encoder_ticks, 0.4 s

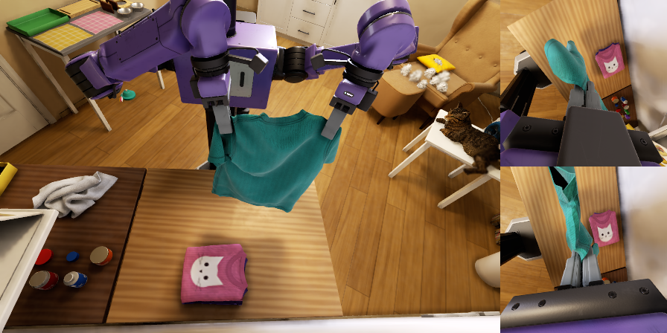R joints 105 13 118 86 -33 -138 -142, 462 26 517, 20 21 -96, 98 -1 21, 7. L joints 148 59 67 102 -18 -121 141, 455 267 517, 21 -12 -97, 81 -53 24, 6. Torso joints 768. Base. Camera 817 48 883, -56 8 -82, -1 100 10
3245,2200,3396,3022,1675,477,429,7,3728,2724,2813,3207,1843,668,3648,6,768,0,0,2048

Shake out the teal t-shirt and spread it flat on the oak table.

3191,2215,3397,3076,1623,503,426,7,3701,2759,2808,3261,1785,716,3634,5,800,0,0,2048
